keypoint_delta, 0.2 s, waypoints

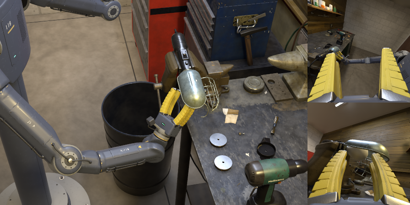R 133 1152 1241, 48 -75 46, 64 -6 -77, 66. L -173 813 1574, 30 7 -95, -86 -41 -30, 110. Camera 1279, 1 69 72, 100 -2 0

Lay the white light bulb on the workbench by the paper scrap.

R505490504503502498497502505 L500500500
